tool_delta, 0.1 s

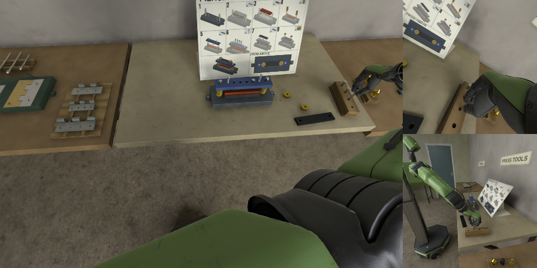R 588 518 500, 0 100 0, 8 0 100, 5, tips 15 36 125, 24 55 126, 6 57 126, -10 41 62. Base. Camera 604, 0 86 51, 100 0 0

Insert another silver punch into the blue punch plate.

R500499473500500500495t500504499i500498499m500498499r500500501 B500500500
